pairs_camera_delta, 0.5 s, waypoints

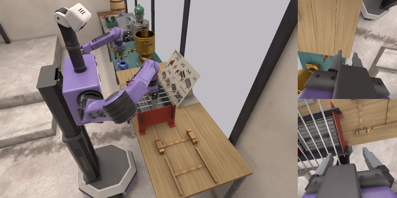R 15 7 1017, 4 73 68, 28 65 -71, 94. L -230 -341 1512, 3 74 67, -96 21 -19, 35. Base. Camera 991, -3 -74 -67

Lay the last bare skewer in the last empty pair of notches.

R: position x=+0 y=+1 z=-7 rotation rx=-0.6 ry=-0.3 rz=+0.3 | L: position x=+0 y=+0 z=+1 | base forward=+0 left=+0 turn_left=+0.0
